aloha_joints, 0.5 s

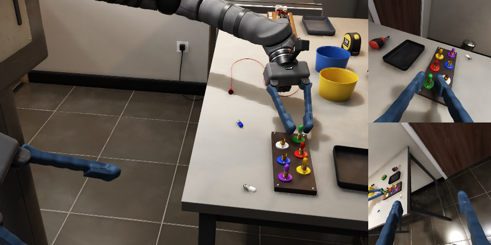R joints -23 58 42 142 96 -82 -115, 438 -369 171, 75 28 -60, 1 -91 -42, 124. L joints 70 39 -79 66 145 -55 124, 706 129 44, 29 -81 -52, -95 -32 -2, 22. Camera 624 -707 547, -18 83 -53, 98 22 1
[1.224, 0.685, -1.372, 1.159, 2.529, -0.967, 2.170, 0.18, -0.406, 1.010, 0.735, 2.476, 1.670, -1.429, -2.008, 1.00]

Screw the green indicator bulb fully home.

[1.419, 0.631, -1.568, 1.167, 2.373, -1.051, 2.466, 0.18, -0.406, 1.010, 0.734, 2.476, 1.670, -1.429, -2.008, 1.00]
